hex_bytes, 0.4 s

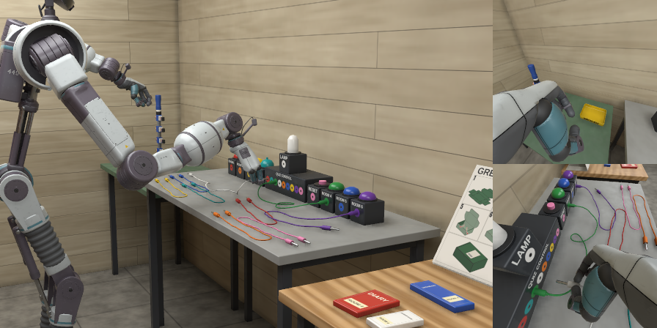R 39 489 2397, 22 82 53, 34 45 -83, 0, tips 25 45 133, 27 73 135, 9 56 79. L -490 250 3032, 43 88 -18, -39 0 -92, 10, tips 25 -36 133, 26 -80 136, 8 -54 93. Base. Camera 553, 0 17 98, 100 1 0

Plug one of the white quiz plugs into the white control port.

8EC88B9BD7FC81B80CFFF80C8247EA8057D87E6800800800800800800800800800EA3800800800800800800800800800800800800
